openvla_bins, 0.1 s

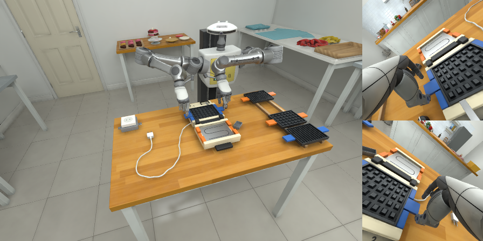R 26 -55 1055, 6 82 57, 17 56 -81, 30, tips 14 20 133, 17 85 135, 7 47 74, -11 45 65. L 251 -99 1093, 6 80 60, -29 -56 77, 30, tips 13 -19 133, 16 -83 135, 7 -47 74, -11 -45 65. Base. Camera 1475, -6 -79 -61

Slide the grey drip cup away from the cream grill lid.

134 124 123 128 125 125 77 128 128 128 128 127 128 128 128 129 128 127 129 138 124 123 128 128 128 75 128 128 128 128 128 128 128 128 129 128 128 129 128 128 128
